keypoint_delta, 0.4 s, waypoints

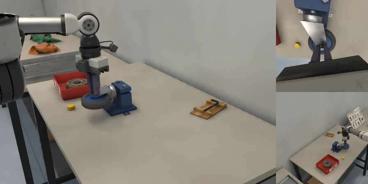R -161 367 897, -1 100 -1, 76 0 -66, 12. Base. Camera 473, -1 39 92, 100 4 0

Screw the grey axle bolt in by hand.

R502499501530500501475500504 B500500500
